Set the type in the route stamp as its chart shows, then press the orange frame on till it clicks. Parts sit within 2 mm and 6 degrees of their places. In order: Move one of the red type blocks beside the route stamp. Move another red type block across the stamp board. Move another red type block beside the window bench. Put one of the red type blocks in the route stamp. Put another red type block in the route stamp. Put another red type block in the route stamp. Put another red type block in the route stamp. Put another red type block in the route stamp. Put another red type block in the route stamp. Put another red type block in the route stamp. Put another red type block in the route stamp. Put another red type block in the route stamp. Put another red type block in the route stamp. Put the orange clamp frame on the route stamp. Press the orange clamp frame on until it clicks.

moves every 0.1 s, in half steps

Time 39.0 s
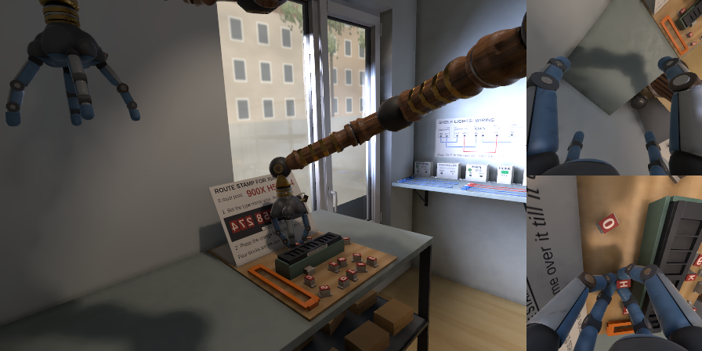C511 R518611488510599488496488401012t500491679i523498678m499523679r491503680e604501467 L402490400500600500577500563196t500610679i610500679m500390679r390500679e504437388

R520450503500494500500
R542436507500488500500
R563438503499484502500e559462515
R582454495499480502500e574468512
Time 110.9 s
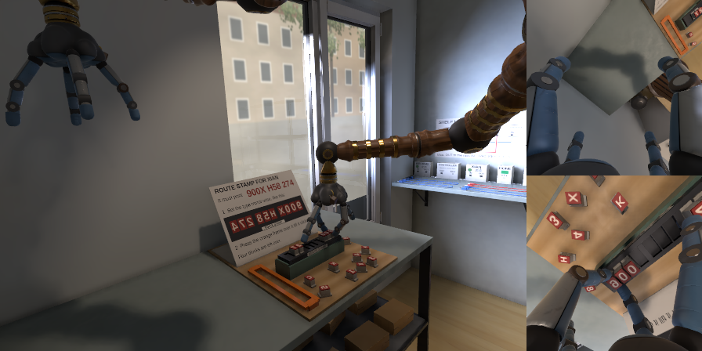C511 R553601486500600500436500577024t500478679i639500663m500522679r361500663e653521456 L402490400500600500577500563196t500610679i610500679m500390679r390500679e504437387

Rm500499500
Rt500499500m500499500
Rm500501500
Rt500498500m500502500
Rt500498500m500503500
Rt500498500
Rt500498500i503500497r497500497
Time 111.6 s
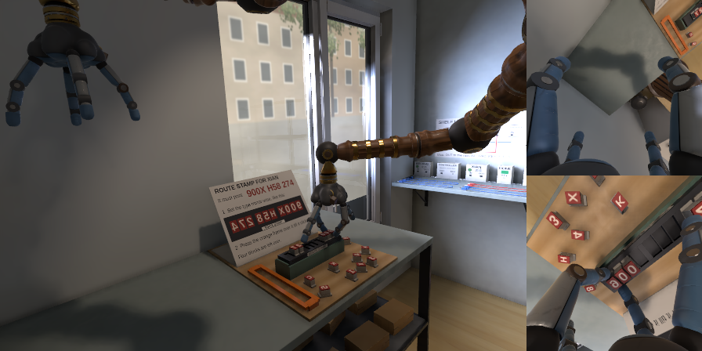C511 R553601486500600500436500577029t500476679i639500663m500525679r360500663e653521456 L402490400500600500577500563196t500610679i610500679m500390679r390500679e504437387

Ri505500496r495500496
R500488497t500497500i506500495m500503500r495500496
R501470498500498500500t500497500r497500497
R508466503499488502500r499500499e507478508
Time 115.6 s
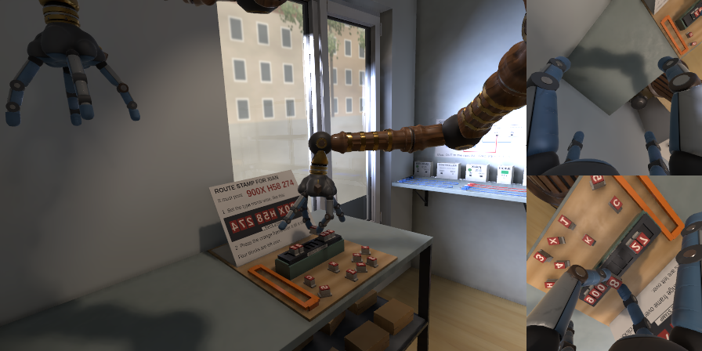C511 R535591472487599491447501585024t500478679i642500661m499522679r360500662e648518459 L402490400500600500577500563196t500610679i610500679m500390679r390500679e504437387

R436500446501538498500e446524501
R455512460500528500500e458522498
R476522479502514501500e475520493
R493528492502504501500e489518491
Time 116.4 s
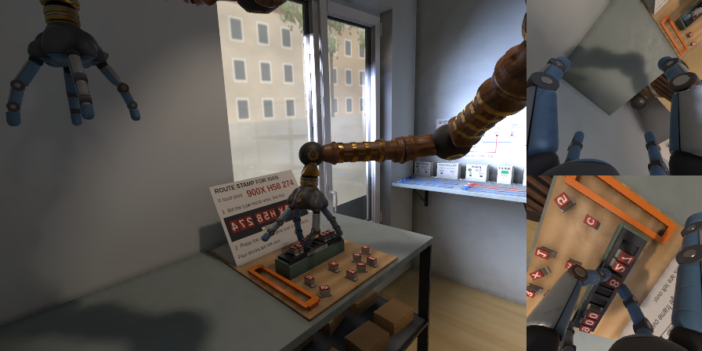C511 R526598465486599494462500593024t500478679i642500661m499522679r360500662e640525457 L402490400500600500577500563196t500610679i610500679m500390679r390500679e504437388

R500498497
hold
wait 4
Rm501499499r501500501
R500502497500490500500
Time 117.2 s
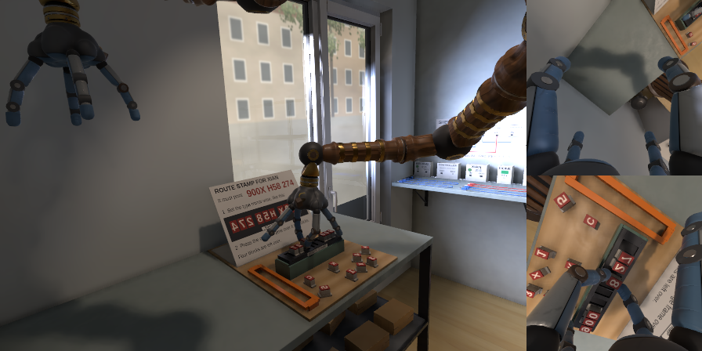C511 R526598465486599494462500593024t500478679i642500661m500522679r360500663e640525457 L402490400500600500577500563196t500610679i610500679m500390679r390500679e504437388

R500506497500482500500
R500506497500488500500
R501506498
R501506498
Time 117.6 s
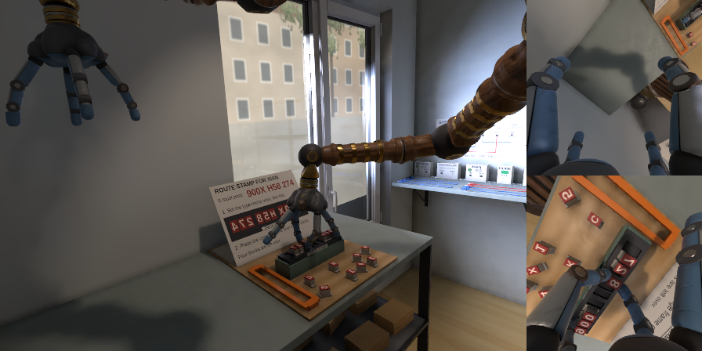C511 R526600465486599493454500589024t500478679i642500661m500522679r361500663e640525457 L402490400500600500577500563196t500610679i610500679m500390679r390500679e504437388

R500504497
R500502497
R501502498
hold
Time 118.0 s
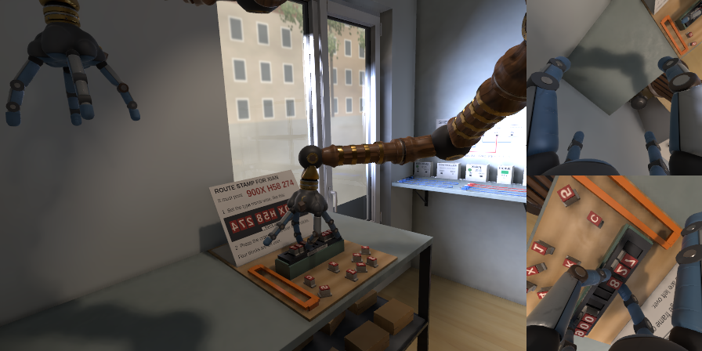C511 R526601465487599493455500589024t500478679i642500661m500522679r361500663e639525457 L402490400500600500577500563196t500610679i610500679m500390679r390500679e504437388

R501500498
hold
hold
hold
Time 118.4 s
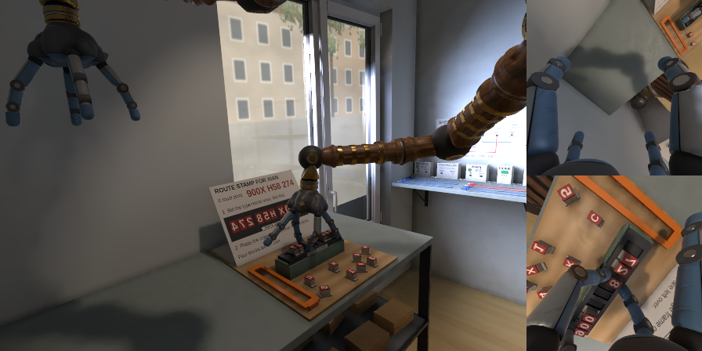C511 R526601465487599493455500589024t500478679i642500661m500522679r361500663e639525457 L402490400500600500577500563196t500610679i610500679m500390679r390500679e504437388

Rt500501500m500499500
Rt500499500m500501500
Rt500498500m500502500
Rt500498500m500502500
Rt500498500
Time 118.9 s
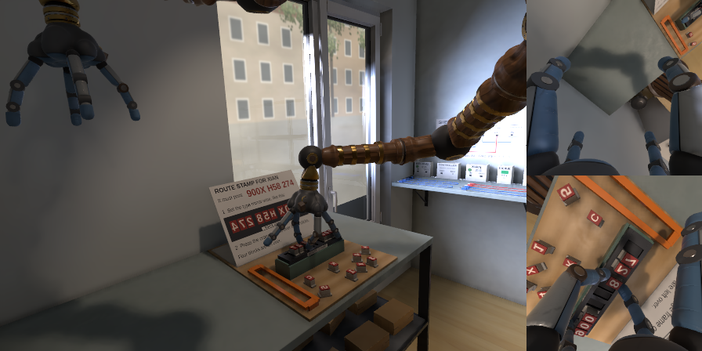C511 R526601465487599493455500589028t500476679i642500661m500524679r361500663e639525457 L402490400500600500577500563196t500610679i610500679m500390679r390500679e504437388

R500496497t500498500m500502500
R502480497500498500500t500497500m500503500
R507466498500494500500
R525468497501480498500t500498500i501500499r497500498
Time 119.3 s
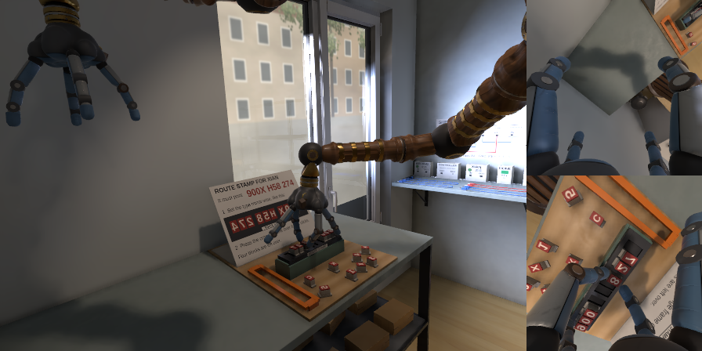C511 R527598465487599493453500588033t500473679i642500661m500527679r361500663e640524458 L402490400500600500577500563196t500610679i610500679m500390679r390500679e504437388

R551484496502464497500i502500498r495500496e529468512
R576502496505446494500i503500497r495500496
R597512499508432493500i504500496
R605518495508424493500i505500496r497500497e564460499
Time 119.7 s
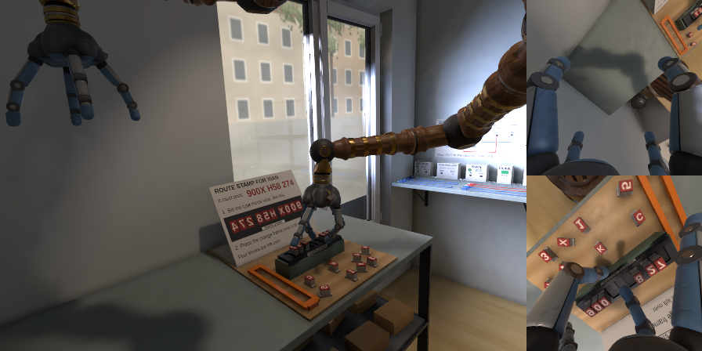C511 R543597465493600493423499564035t500472679i642500661m500527679r356500660e651517458 L402490400500600500577500563196t500610679i610500679m500390679r390500679e504437387

R606522493508424493500e564458496
R600526494509428495500r498500498e562462492
R589530495508436496500i501500499r496500497e559468489
R564532496505456496500
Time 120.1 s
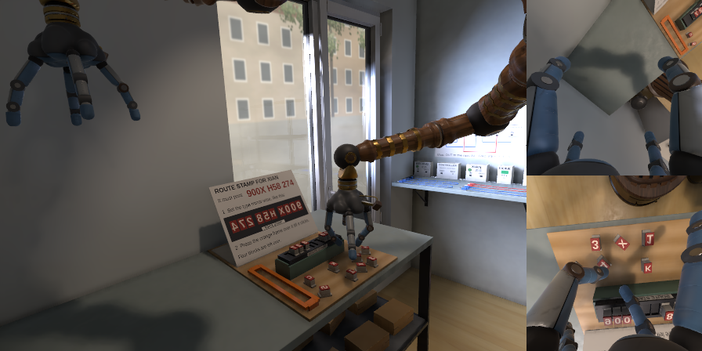C511 R565604465499600498401499515035t500472679i646500658m500527679r356500659e667508456 L402490400500600500577500563196t500610679i610500679m500390679r390500679e504437387

R535530497504476498500r498500498
R512518497501490498500
hold
hold
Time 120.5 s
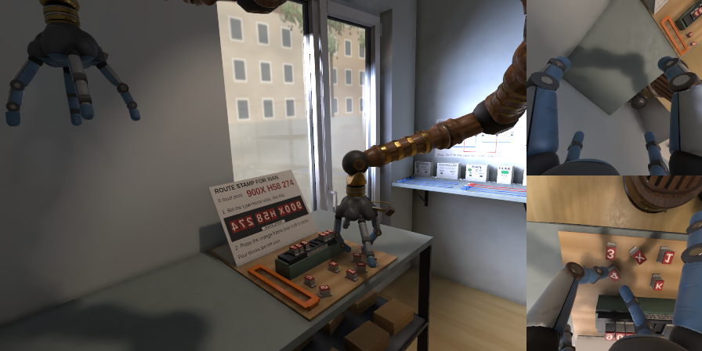C511 R569608465500600500400500503035t500472679i646500658m500527679r354500657e669508455 L402490400500600500577500563196t500610679i610500679m500390679r390500679e504437387

hold
R500512497
R500526497t500501500m500499500
R500530497
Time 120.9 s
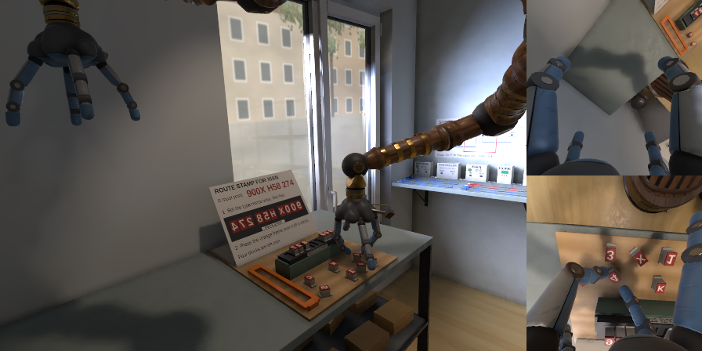C511 R570611465500600500400500503035t500473679i646500658m500527679r354500657e669510455 L402490400500600500577500563196t500610679i610500679m500390679r390500679e504437387

R500524497t500501500
R501512496
hold
hold
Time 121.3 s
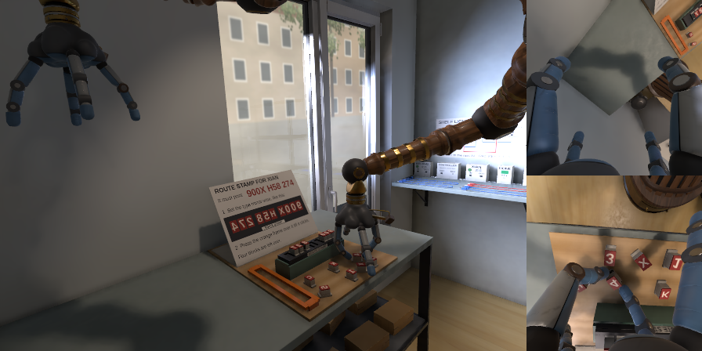C511 R570614465500600500400500503033t500474679i646500658m500526679r354500657e668512454 L402490400500600500577500563196t500610679i610500679m500390679r390500679e504437387

Rt500503500m500497500
Rt500505500m500495500
Rt500505500m500495500
Rt500505500m500495500
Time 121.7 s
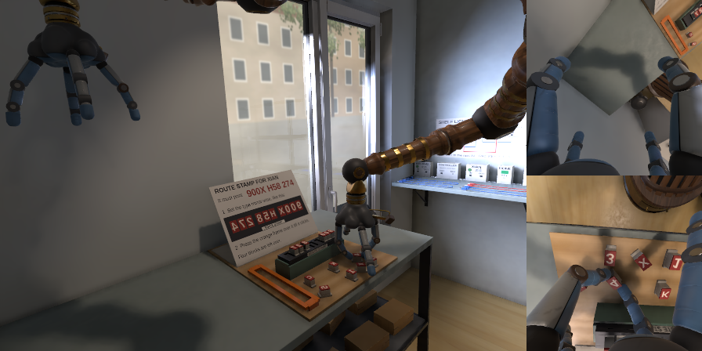C511 R570614465500600500400500503024t500479679i646500658m500522679r354500657e669512454 L402490400500600500577500563196t500610679i610500679m500390679r390500679e504437387

Rt500501500m500497500
Rt500502498i498500502m500497498r502500502
R498496499t500502498i497500503r504500504
R491482495500504500500
R478464493500508500500m500498499
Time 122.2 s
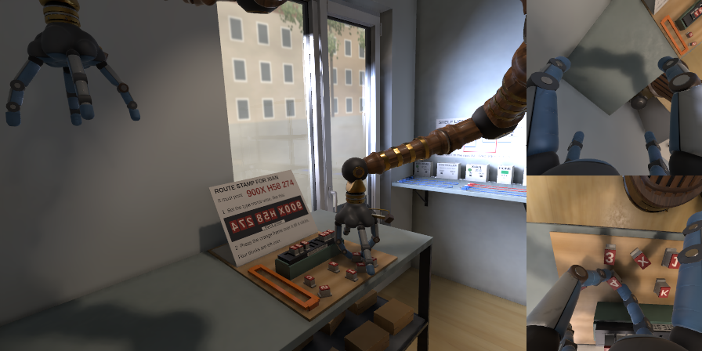C511 R569613465500600500400500505023t500479679i643500660m500522679r357500660e668511454 L402490400500600500577500563196t500610679i610500679m500390679r390500679e504437387

R451454485500516500500
R425452480501526498500e435504526
R407454476501530498500e415510528
R403456476500532500500e411512525
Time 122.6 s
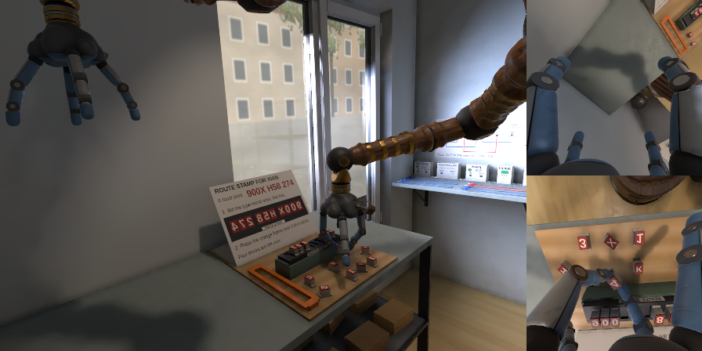C511 R554603461500600500402500522023t500479679i643500661m500522679r358500661e656512459 L402490400500600500577500563196t500610679i610500679m500390679r390500679e504437387

R403458476500534500500
R403458476502534501500
R401462477502532501500
R400468479500532500500e399506510
